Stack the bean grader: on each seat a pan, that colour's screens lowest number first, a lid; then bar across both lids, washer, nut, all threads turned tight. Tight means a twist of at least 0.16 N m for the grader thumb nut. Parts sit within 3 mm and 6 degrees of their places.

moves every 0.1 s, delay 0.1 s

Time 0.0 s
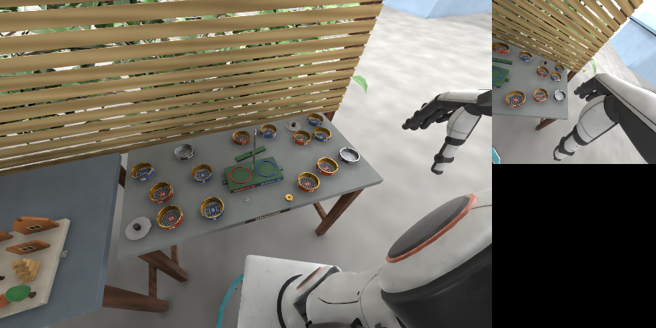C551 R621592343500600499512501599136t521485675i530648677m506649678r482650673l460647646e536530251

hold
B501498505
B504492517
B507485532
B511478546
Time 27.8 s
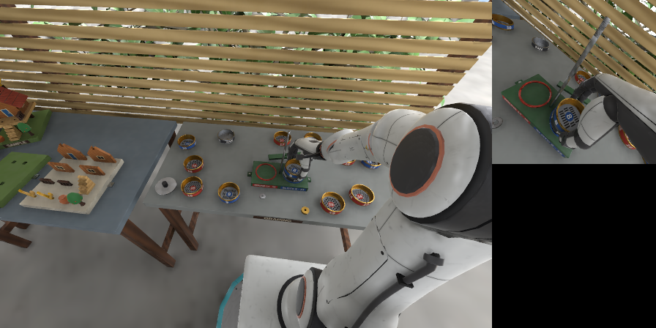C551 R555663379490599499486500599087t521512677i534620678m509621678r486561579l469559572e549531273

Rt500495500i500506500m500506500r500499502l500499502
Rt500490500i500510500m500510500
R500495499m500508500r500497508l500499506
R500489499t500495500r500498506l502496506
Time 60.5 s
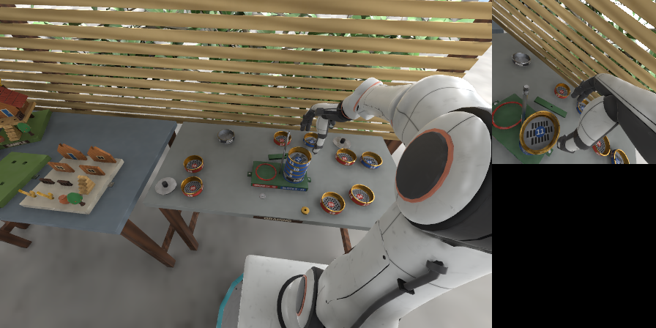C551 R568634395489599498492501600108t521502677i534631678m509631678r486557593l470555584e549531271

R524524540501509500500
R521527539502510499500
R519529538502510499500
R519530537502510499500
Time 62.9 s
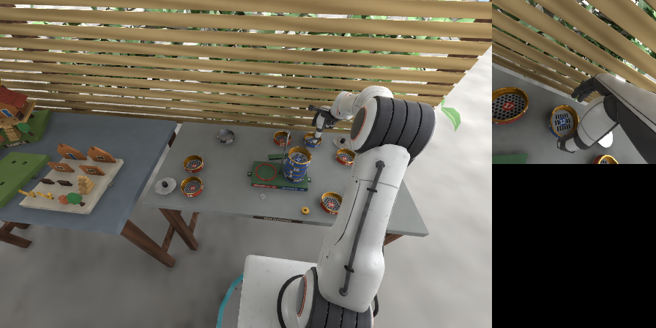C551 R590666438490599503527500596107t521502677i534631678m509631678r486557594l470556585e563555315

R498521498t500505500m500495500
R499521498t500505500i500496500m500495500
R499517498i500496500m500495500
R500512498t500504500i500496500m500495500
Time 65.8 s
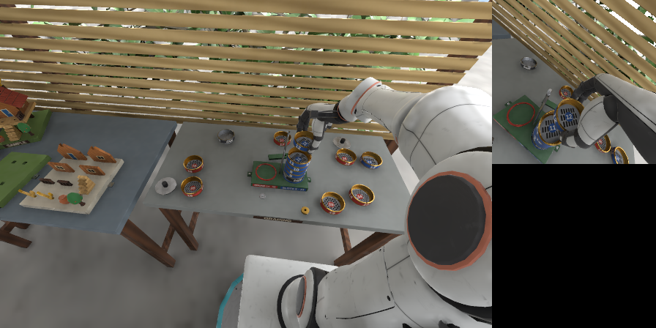C551 R558628383490600501489498599083t521514677i534619678m509618678r486560580l469559573e545530259

R491514487
R497512496
R500507499
hold
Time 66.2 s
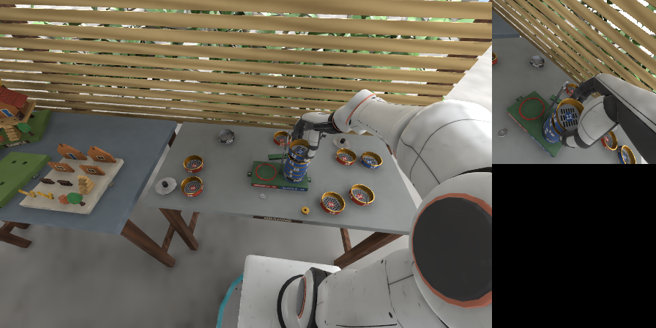C551 R554633378490599499487500599083t521514677i534619678m509618678r486560580l469559573e543529255

hold
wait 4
R501500500
hold
hold
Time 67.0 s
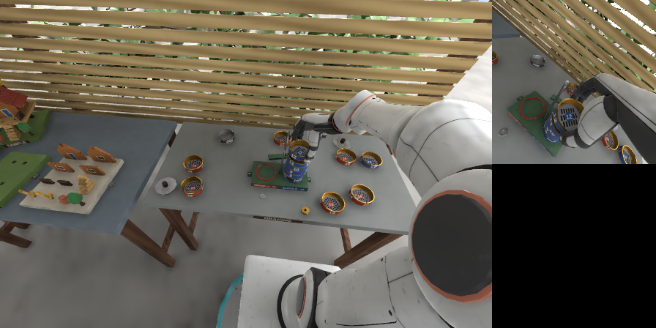C551 R555633378489599499487500599083t521514677i534619678m509618678r486560580l469559573e543529256

hold
R500503499
R501508500
R501510500
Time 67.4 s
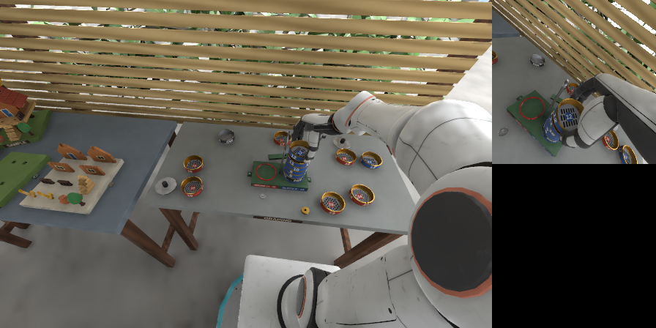C551 R555635378489599498487500599083t521514677i534619678m509618678r486560580l469559573e544529256

R501507500
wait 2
R500501499t503529497i498485499r500501499
hold
Rt502522498i498489499m500489498
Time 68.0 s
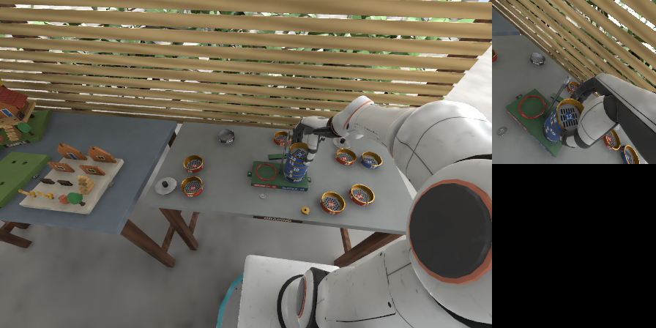C551 R555637379490599499487500599083t522514677i534619678m509618678r486561580l469559572e544529258

Rt500507500i500496500m500496500
R500500499t499500500i500501500m500501500r500499500
Rt499499500m500502500
Rt500499500i500502500m500502500
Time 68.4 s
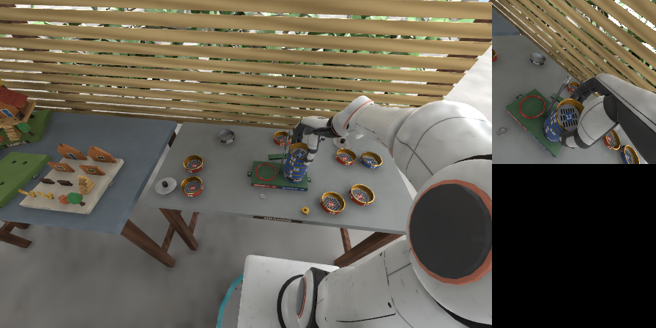C551 R555637378490599499487500599086t522512677i534620678m509620678r486560580l469559572e544529257

Rt500498500i500502500m500502500
Rt500495500i500506500m500506500r500500502l500499502
Rt500490500i500510500m500510500r500499502
R500495499t500492500r500498508l501497507
R500489499r500498506l501498505
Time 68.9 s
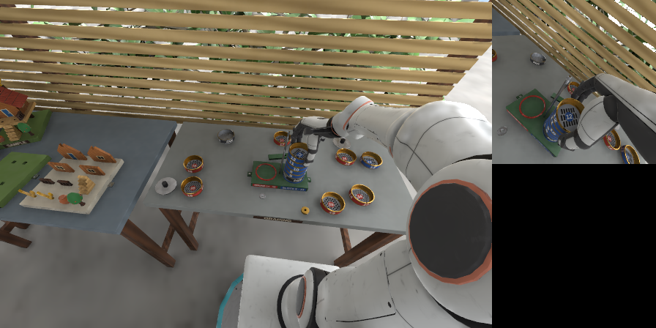C551 R555637378489599498487500599103t522504677i534629678m509628678r486559582l469558574e544529257

R502482500
R507478501r500500503l501498504
R518483503500502500500r500500503
R533494507500505500500r500500503l501499503
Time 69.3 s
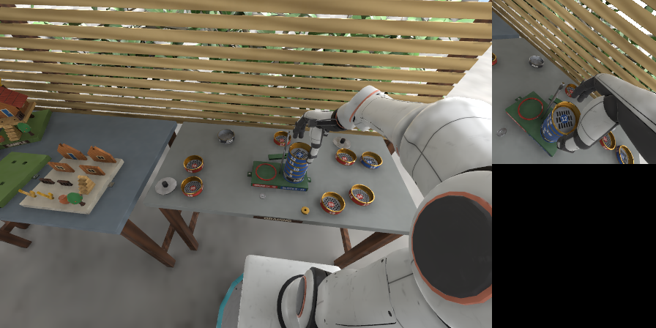C551 R557629379490599499487500599108t522501677i534631678m509631678r486557589l470555581e543529255

R544506510500506500500r500500503l500500502
R549513511500507500500r500500503l500501502
R550518511500508500500r500500503
R550520511500508499500
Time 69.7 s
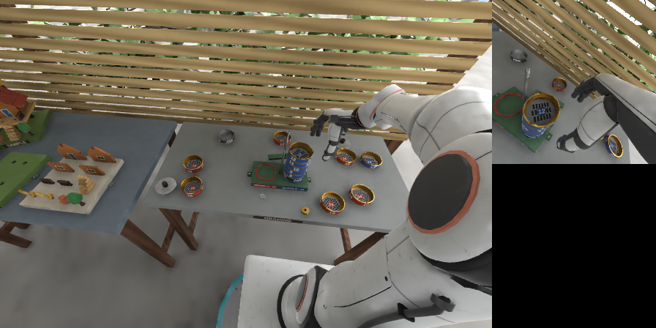C551 R576633383489599500497500600108t522501677i534631678m509631678r486557593l470555584e547530263

R550521512500507499500
R550521512500507499500
R550521512501508499500
R550521511501508498500
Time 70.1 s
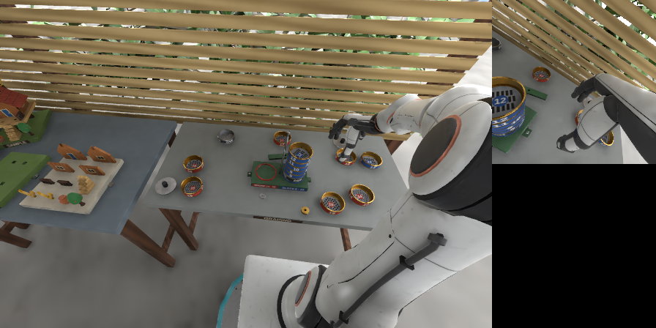C551 R598642389488599500508501600108t522501677i534631678m509631678r486557594l470555584e556533275

R549521511501508498500
R549521512501508499500
R549521512501507499500
R549521511501507498500
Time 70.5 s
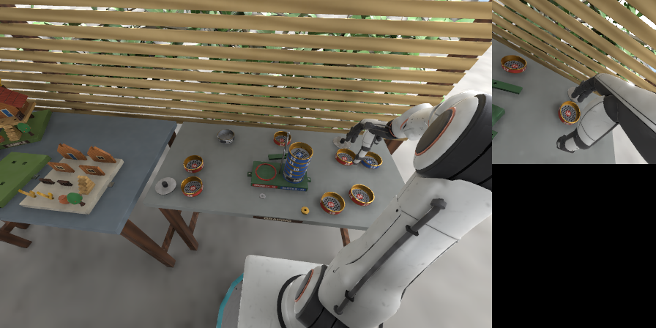C551 R620652394488599501519501598108t522501677i534631678m509631678r486557594l470555584e567539286

R548521511501508498500
R548521512501508499500
R546520512501507499500
R541517510501506498500
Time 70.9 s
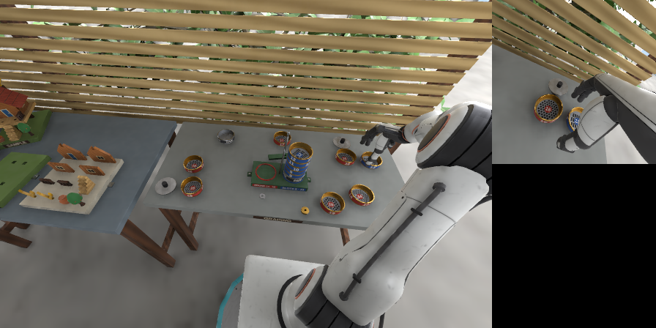C551 R641661399488599502529501596108t522501677i534631678m509631678r486557594l470555584e580548295

R531512507501505498500
R519507505501504498500
R510503503
R503500501
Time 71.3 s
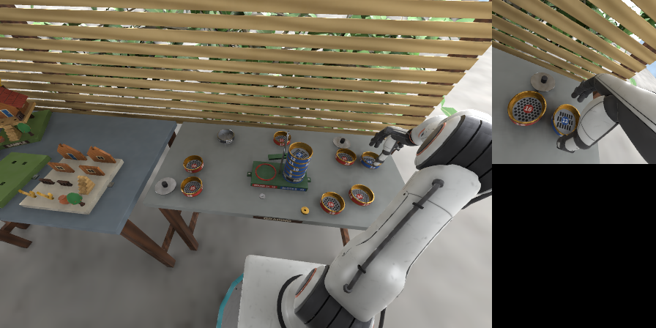C551 R653667402489599503535501594108t522501677i534631678m509631678r486557594l470555584e588556300

hold
hold
R499499500
R500503500t500504500i500496500m500495500
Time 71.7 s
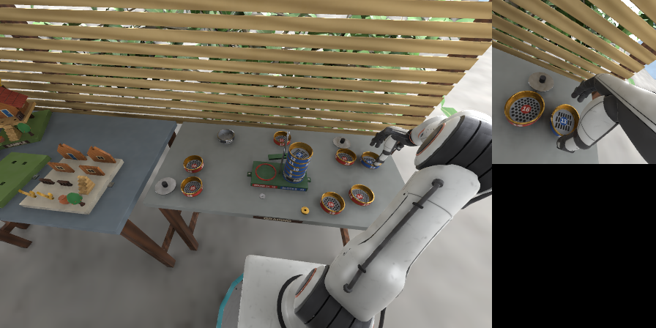C551 R653667402490599504536500593108t522501677i534631678m509631678r486557594l470555584e588557301

R500509499
R500515499i500496500m500495500
R501519499t500504500i500495500m500495500
R500518499m500495500
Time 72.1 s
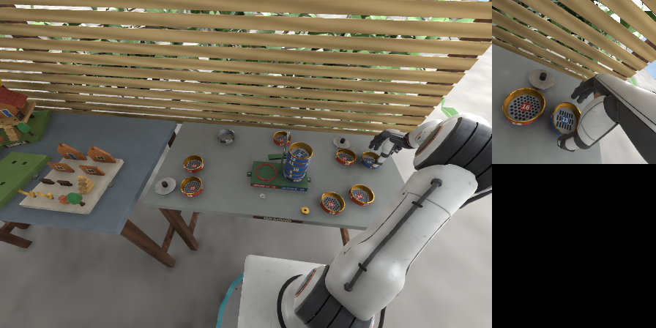C551 R654672402490599504535500594100t522505677i534627678m509626678r486557594l470555584e589558302

R500513499t500504500i500495500m500495500
R499507499t500503500i500495500m500495500
R499502499t500504500i500495500m500495500
Ri500495500m500495500
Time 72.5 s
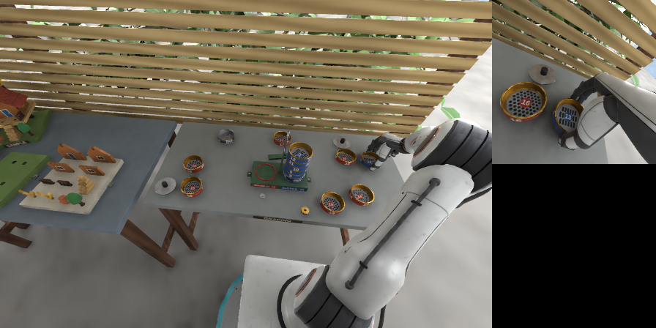C551 R654677402490599504536500593089t522509677i534620678m509619678r486557594l470555584e591561303

Rt500499500i499500500m500495500
Rt500509500i499496500m500496499r500500498l500501499
Rt500521499i499492499m500492498r500500496l501501497
Rt501530497i499487499m500489497r500500496l501501496
Rm500488497r500500496
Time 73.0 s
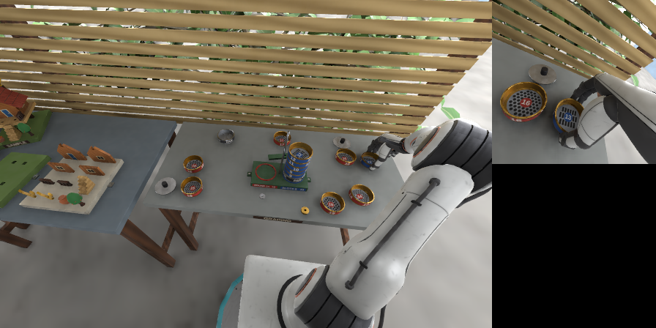C551 R654677402490599504536500593084t521511677i533618678m509616678r486557591l470556582e591561303

Rt502530497i499484499m500485497r500500496l501501496
R499497499t502529497r500500496
Rr499501496l500501497
Rr499501496l500501497
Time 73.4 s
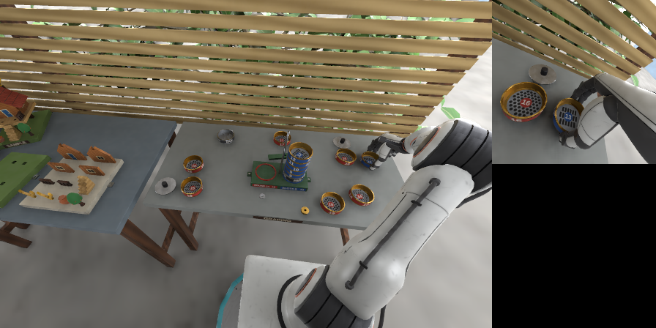C551 R654677402490599504536500593083t522512677i534618678m509616678r486557586l470557578e591561303

hold
Rr500501496l500501497
R499498500
R498492500l500501497
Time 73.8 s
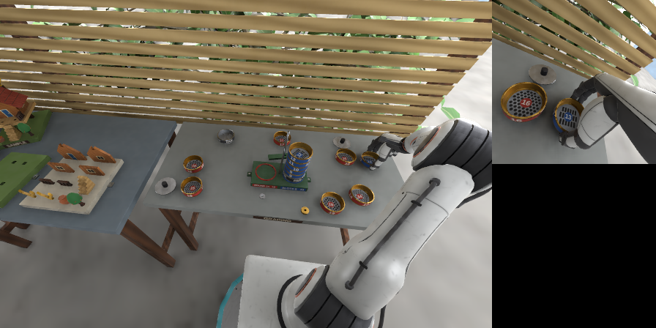C551 R654677402490599504536500593083t522512677i534618678m509616678r486558582l469559574e591561303

R497484499r500502498
R490473496500499500500
R479466494500497500500
R468463492500495500500
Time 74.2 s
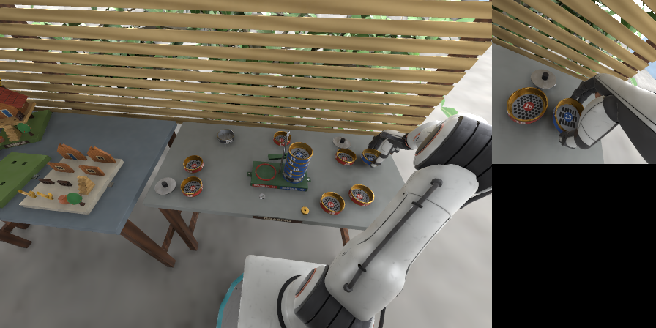C551 R651669401490599504535500594083t522512677i534618678m509616678r486560580l469559572e588557301

R460466490499494500500
R456470490499493500500
R454472489499493501500
R454473488499493501500
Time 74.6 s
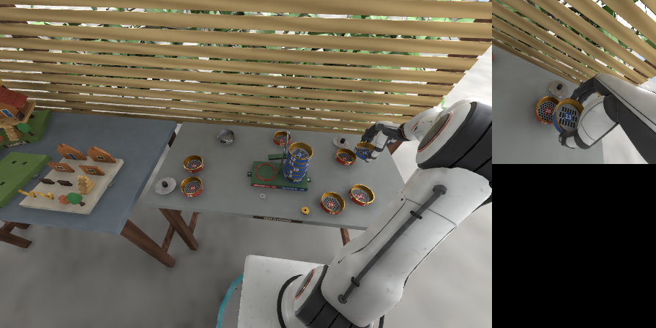C551 R634655398491600503526499597083t522512677i534618678m509616678r486560580l469559572e577546293

R454473489500492501500
R453473489500492501500
R454474488499493501500
R453474488499493501500
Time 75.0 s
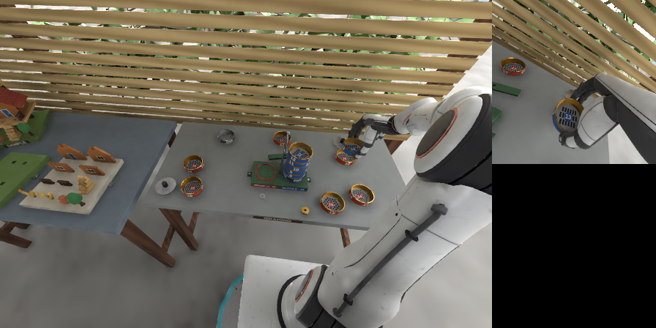C551 R614644393491600503516499599083t522512677i534618678m509616678r486560580l469559572e565537284

R454474489499493501500
R453474488499493502500
R454475488499493502500
R453475488499492501500
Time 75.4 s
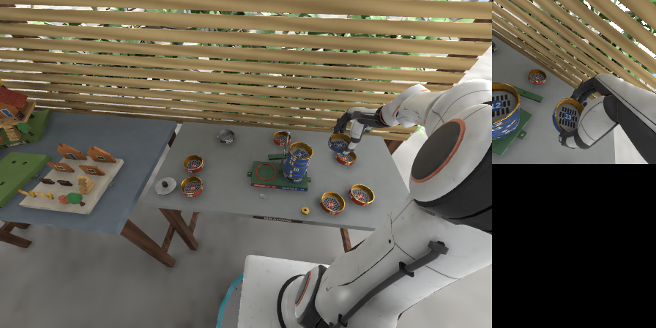C551 R595633388490600501506499600083t522512677i534618678m509616678r486560580l469559572e555532273

R452476488499493501500
R451478488499493501500
R452481488500493501500
R452487487500493501500
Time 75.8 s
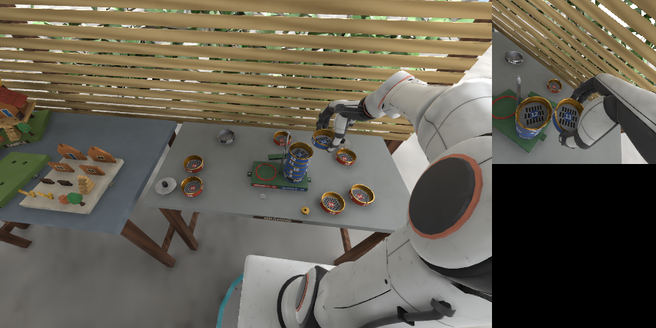C551 R574624384491600500496500600083t522512677i534618678m509616678r486560580l469559572e546530262

R453492487499493501500
R463502490499495502500
R476511494500497502500
R488514497
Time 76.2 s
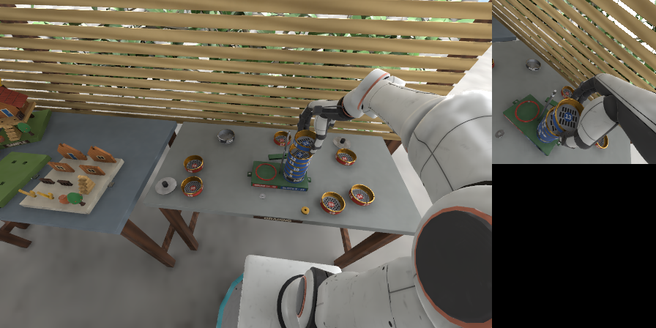C551 R557622379490600499488500599083t522512677i534618678m509616678r486560580l469559572e543530253

R496511499500499501500
R500506499
hold
Rt503529497m500485498r499501499
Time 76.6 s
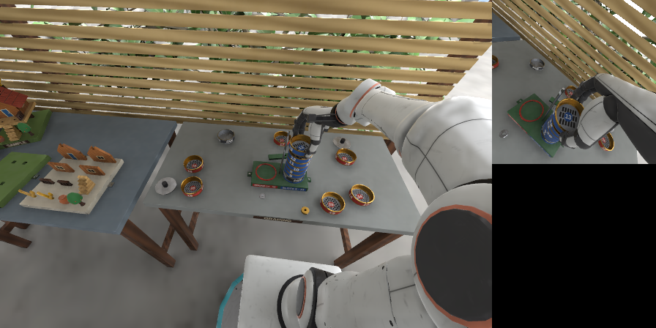C551 R554627378490599499486500599083t522512677i534618678m509616678r486560580l469559572e543530253

hold
hold
hold
R501500500
hold
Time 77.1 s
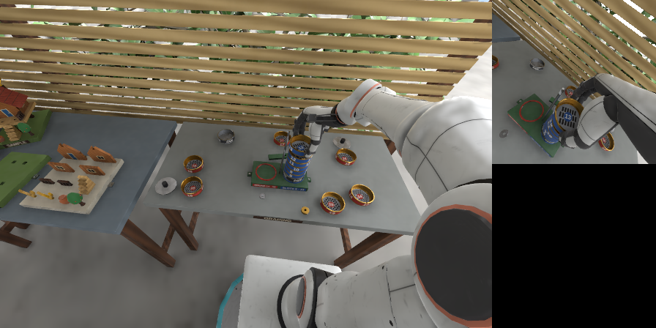C551 R554627378490599499486500599083t523512677i534618678m509616678r485561579l469559572e543530253

hold
hold
R502504500
R504509500
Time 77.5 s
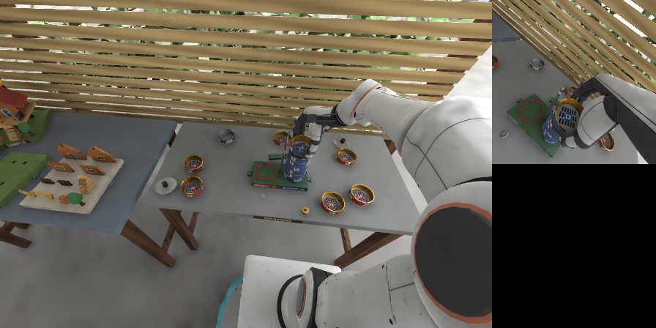C551 R555627379490599499486500599083t523512677i534618678m509616678r485561579l469559572e543529253

R503510500
R501507500
hold
hold
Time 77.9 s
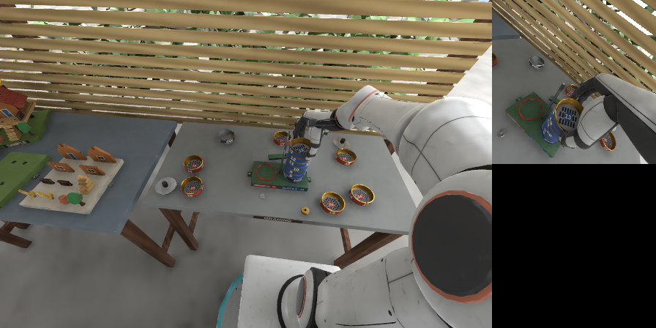C551 R556631379490599499486500599083t523512677i534618678m509616678r485561579l469559572e543529255

R500501499
hold
Rt500522498i499488499m500489498
Rt500507500i500496500m500496500
Rt500499500i500501500m500501500
R501500499t500499500i500502500
R501499499t500499500i500502500m500502500
R500495500t500499500i500502500m500502500
R500489500t500495500i500506500m500508500r500499502l500499502
